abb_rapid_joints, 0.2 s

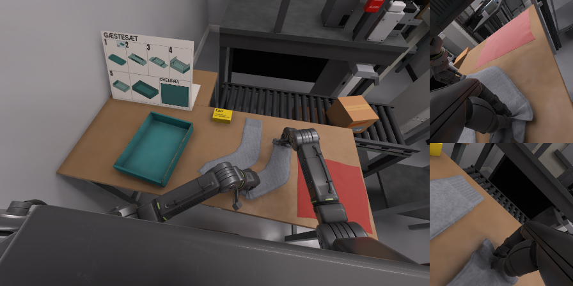R joints 14 15 -15 84 6 -59 20, 556 -224 814, 0 0 -100, 100 -8 0, 0, tips 13 33 105, 18 43 106, 4 42 106, -10 39 102, -24 40 92. L joints 9 11 -55 103 16 -61 -4, 335 -85 814, 0 0 -100, -49 87 0, 0, tips 12 -32 106, 18 -43 106, 4 -42 106, -11 -39 103, -23 -40 92. Torso joints 818. Base. Head 8 59. Camera 118 10 1473, 51 7 -86, 14 -99 0
T_ROB_R: MoveAbsJ [14.4,15.3,-14.9,84.0,6.5,-59.3,19.8], vmax, fine, tool0;
T_ROB_R: g_MoveTo 0.0;
T_ROB_R: Set_thumb [12.6,32.9,105.1];
T_ROB_R: Set_index [18.1,42.8,105.7];
T_ROB_R: Set_middle [3.8,41.8,105.7];
T_ROB_R: Set_ring [-10.3,38.6,102.4];
T_ROB_R: Set_little [-23.6,40.4,92.0];
T_ROB_L: MoveAbsJ [8.6,11.3,-55.4,102.5,16.0,-60.8,-4.2], vmax, fine, tool0;
T_ROB_L: g_MoveTo 0.0;
T_ROB_L: Set_thumb [12.0,-31.8,105.6];
T_ROB_L: Set_index [18.3,-43.1,105.8];
T_ROB_L: Set_middle [3.7,-41.8,105.6];
T_ROB_L: Set_ring [-10.6,-38.7,102.5];
T_ROB_L: Set_little [-22.8,-39.5,91.8];
Set_torso [818.5];
Set_base [0.0,0.0,0.0];
Set_head [8.3,58.8];

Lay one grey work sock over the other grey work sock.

T_ROB_R: MoveAbsJ [14.5,15.4,-14.8,84.5,6.5,-60.0,19.8], vmax, fine, tool0;
T_ROB_R: Set_thumb [19.5,75.0,76.8];
T_ROB_R: Set_index [14.1,17.6,90.9];
T_ROB_R: Set_middle [4.3,28.6,97.8];
T_ROB_R: Set_ring [-10.3,39.2,102.3];
T_ROB_R: Set_little [-23.5,40.4,92.0];
T_ROB_L: MoveAbsJ [8.7,11.4,-55.2,103.1,16.1,-61.4,-4.2], vmax, fine, tool0;
T_ROB_L: Set_thumb [19.7,-76.0,76.0];
T_ROB_L: Set_index [13.9,-17.1,90.4];
T_ROB_L: Set_middle [4.2,-29.4,98.0];
T_ROB_L: Set_ring [-10.6,-39.2,102.4];
T_ROB_L: Set_little [-22.9,-40.2,91.8];
